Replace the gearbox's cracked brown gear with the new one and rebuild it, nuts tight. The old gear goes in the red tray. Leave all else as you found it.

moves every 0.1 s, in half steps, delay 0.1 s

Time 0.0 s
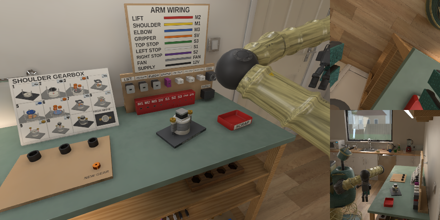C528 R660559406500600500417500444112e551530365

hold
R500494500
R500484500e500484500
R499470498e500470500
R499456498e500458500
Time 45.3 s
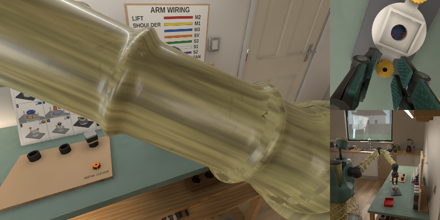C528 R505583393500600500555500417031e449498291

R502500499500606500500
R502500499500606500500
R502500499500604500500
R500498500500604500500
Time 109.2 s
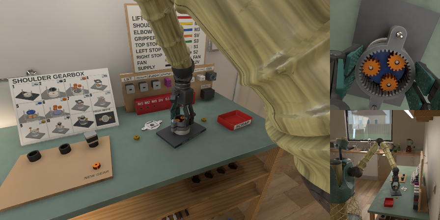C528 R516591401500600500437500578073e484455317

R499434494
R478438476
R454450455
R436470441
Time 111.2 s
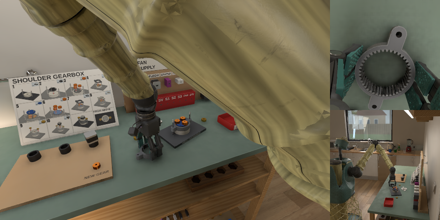C528 R482606369500600500437500578073e467467283

hold
hold
hold
hold
R502476499
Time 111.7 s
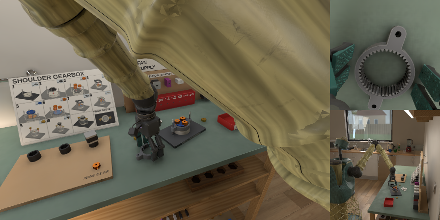C528 R482606369500600500437500578092e467467284

R502450499
R501424497
R503410501
R510408508
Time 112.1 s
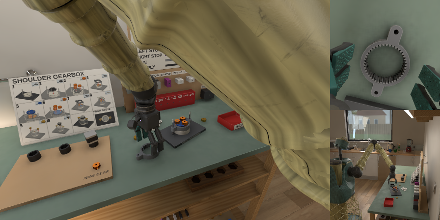C528 R482594369500600500437500578092e472461275

R521418520500502500474
R537442534500514500500
R550468547499528498500
R563488562499534498500
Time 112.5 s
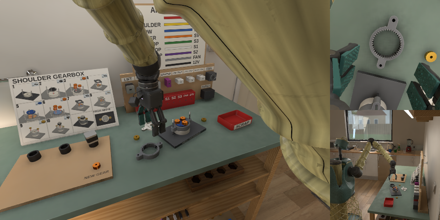C528 R488579374499600500443500582065e476457276

R576498571499534498500
R582500574502536499500
R580500571502534499500e490516583
R571500562502530499500
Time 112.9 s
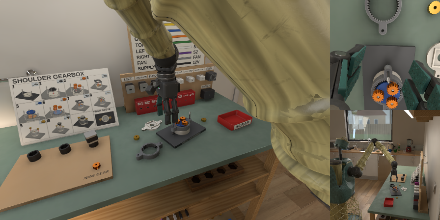C528 R504578390500600500467500594066e474459294

R559502555502526499500
R542504538502520499500
R525506522502512499500
R511508507
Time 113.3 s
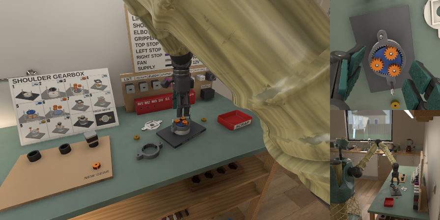C528 R515578400500600500482500598066e474461304

R504508502
R502504499500500500500
hold
hold
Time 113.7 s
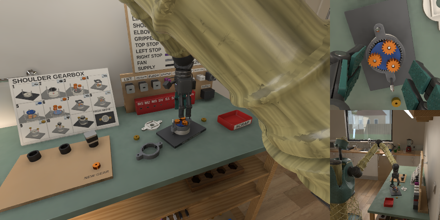C528 R517580401500600500484500599066e474462307

hold
R499526498
R499550498
R500554500
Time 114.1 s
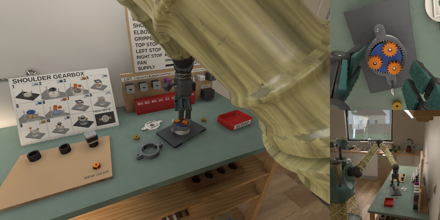C528 R517586401500600500484500599066e474463310

R499544498
R501526497
R501514497
hold
